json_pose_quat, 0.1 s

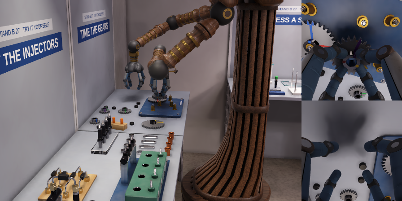R 660 -219 109, 0 0 -100, -71 70 0, 80, tips 0 -50 179, 49 0 179, 0 50 179, -50 0 179. L 457 -62 106, 0 0 -100, -92 40 0, 31, tips 0 25 179, 26 0 179, 0 -26 178, -25 0 179. Base. Camera 163 2208 742, 15 -95 -29, -99 -15 0
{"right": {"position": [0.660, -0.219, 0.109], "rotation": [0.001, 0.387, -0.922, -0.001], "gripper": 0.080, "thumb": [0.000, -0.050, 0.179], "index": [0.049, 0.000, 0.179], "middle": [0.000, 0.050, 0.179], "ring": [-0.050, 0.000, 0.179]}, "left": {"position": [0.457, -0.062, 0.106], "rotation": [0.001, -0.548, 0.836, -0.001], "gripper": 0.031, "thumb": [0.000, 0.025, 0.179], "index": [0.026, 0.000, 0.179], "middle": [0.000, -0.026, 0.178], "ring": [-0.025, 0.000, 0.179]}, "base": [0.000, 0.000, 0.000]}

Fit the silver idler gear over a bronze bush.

{"right": {"position": [0.660, -0.219, 0.108], "rotation": [0.000, 0.386, -0.922, -0.001], "thumb": [0.000, -0.049, 0.179], "middle": [0.000, 0.049, 0.179]}, "left": {"position": [0.458, -0.062, 0.106], "rotation": [0.001, -0.555, 0.832, -0.001], "gripper": 0.016, "thumb": [0.000, 0.006, 0.168], "index": [0.001, 0.001, 0.164], "middle": [-0.001, -0.001, 0.164], "ring": [0.000, 0.002, 0.165]}}
